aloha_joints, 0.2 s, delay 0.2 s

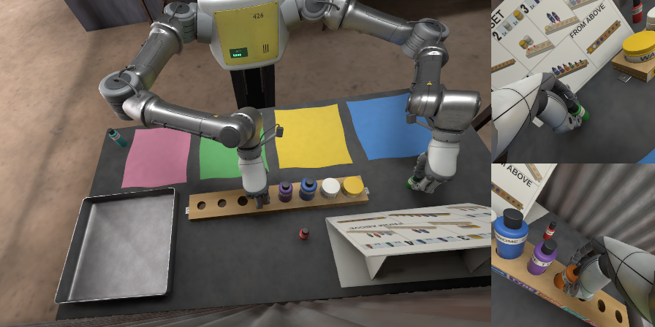R joints 89 40 -75 88 -119 74 -109, 686 -20 81, 0 0 -100, 100 0 0, 30, tips 14 25 134, 26 72 135, 6 70 135, -11 47 60. L joints 37 70 -31 101 66 -63 21, 686 449 46, 0 0 -100, -98 21 0, 16, tips 16 -33 134, 26 -69 135, 7 -62 134, -11 -46 60. Torso joints 637. Base. Camera 964 -6 759, -50 -7 -86, 7 99 -12
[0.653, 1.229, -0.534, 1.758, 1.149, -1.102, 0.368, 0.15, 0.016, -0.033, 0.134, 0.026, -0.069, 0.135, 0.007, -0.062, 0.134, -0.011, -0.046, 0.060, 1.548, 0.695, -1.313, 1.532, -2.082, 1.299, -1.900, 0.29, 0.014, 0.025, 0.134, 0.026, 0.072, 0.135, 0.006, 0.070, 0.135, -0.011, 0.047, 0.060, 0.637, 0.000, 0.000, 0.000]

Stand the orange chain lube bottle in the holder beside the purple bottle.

[0.653, 1.229, -0.534, 1.759, 1.149, -1.102, 0.368, 0.01, 0.015, -0.048, 0.130, 0.024, -0.059, 0.132, 0.007, -0.058, 0.133, -0.011, -0.046, 0.060, 1.548, 0.695, -1.313, 1.532, -2.082, 1.299, -1.900, 0.36, 0.014, 0.020, 0.134, 0.025, 0.078, 0.136, 0.006, 0.076, 0.136, -0.011, 0.046, 0.062, 0.637, 0.000, 0.000, 0.000]
